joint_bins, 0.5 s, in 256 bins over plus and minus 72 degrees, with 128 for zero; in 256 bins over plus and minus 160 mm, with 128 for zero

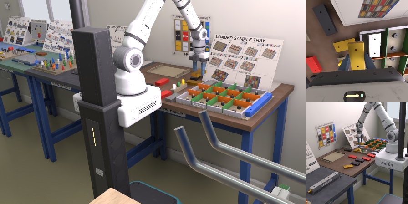R joints 13 33 113 1 34 -9, 536 -104 92, 0 1 -100, -7 -100 -1, 42. Torso joints 555. Base. Camera -988 -978 673, 71 58 -40, 61 -79 -6

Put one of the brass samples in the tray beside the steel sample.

150 136 113 127 135 104 74 128 128 128 128
